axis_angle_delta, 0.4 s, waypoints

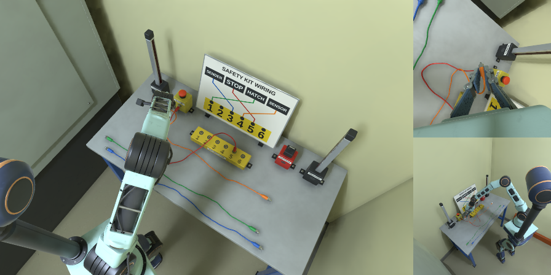R 452 461 1007, 13 45 -88, 40 79 46, 13. Base. Camera 197 -212 2088, 28 37 -89, 81 -58 1

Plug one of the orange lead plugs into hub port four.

position: 6.3 -9.8 1.2; rotation: -0.41 -0.75 0.53 26.1; gripper: 0.0
base: 0.0 0.0 0.0
